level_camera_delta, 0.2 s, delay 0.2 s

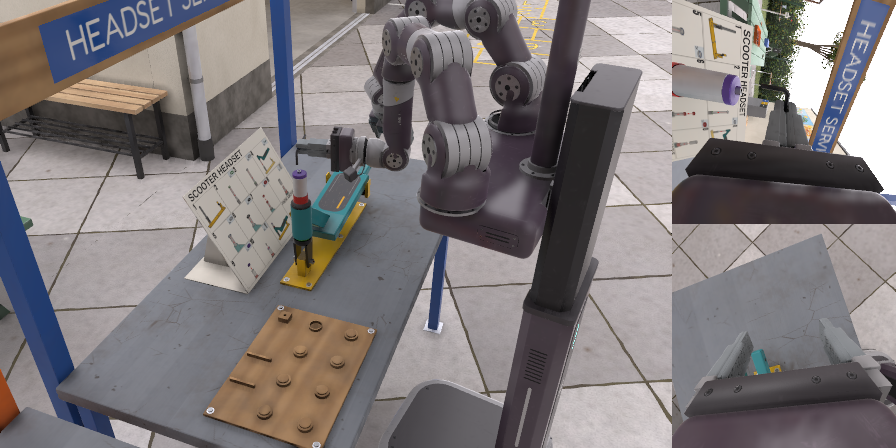R 167 797 1673, 26 84 47, 87 0 -49, 94. L -88 645 1301, -98 -1 19, 0 -100 -1, 5. Base. Camera 1008, -1 55 83, 100 1 0

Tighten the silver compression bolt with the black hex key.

R500500500 L504508513500501500495 B500500500
